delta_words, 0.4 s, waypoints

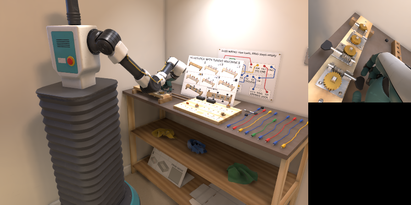R 75 461 1471, -10 99 -5, -64 -2 77, 20, tips 17 22 107, 17 71 108, 7 44 73, -10 41 63, -21 39 58. Base. Camera 510, -1 35 94, 100 2 0

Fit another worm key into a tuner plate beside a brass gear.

R right 3 up 15 near 3 tipaway 0 open 1t500500500i500500500m500500500r500499502l500500501
